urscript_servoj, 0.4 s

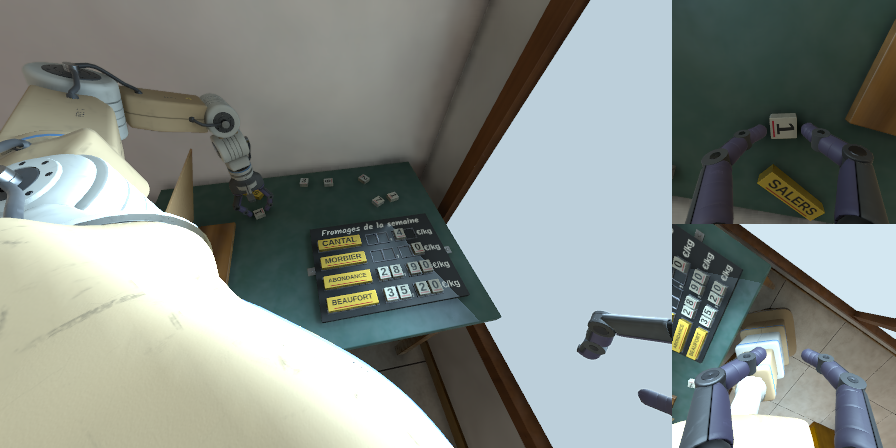R joints 140 25 -112 126 -63 35 -68, 293 -180 1134, 0 0 -100, -18 -98 0, 40, tips 0 -29 146, 0 28 147. L joints 95 81 -118 94 -66 -1 80, 278 550 884, 0 -1 -100, -92 38 0, 40, tips 0 28 146, 0 -28 147. Torso joints 568. Base. Head 40 52. Camera 74 51 1430, 47 39 -79, 64 -77 0
servoj([2.4365, 0.4329, -1.9492, 2.2055, -1.1064, 0.6171, -1.1912]) # right
rq_move(174) # right
set_thumb([0.000, -0.029, 0.146]) # right
set_index([0.000, 0.028, 0.147]) # right
servoj([1.6548, 1.4159, -2.0668, 1.6417, -1.1451, -0.0147, 1.3963]) # left
rq_move(175) # left
set_thumb([0.000, 0.028, 0.146]) # left
set_index([0.000, -0.028, 0.147]) # left
set_torso([0.568])
set_base([0.000, 0.000, 0.0000])
set_head([0.6971, 0.9120])

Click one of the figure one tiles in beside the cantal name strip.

servoj([1.6399, 1.4115, -2.0712, 1.6347, -1.1236, -0.0156, 1.3928]) # left
rq_move(226) # left
set_thumb([0.000, 0.019, 0.146]) # left
set_index([0.000, -0.018, 0.147]) # left
set_base([0.000, 0.000, -0.0002])
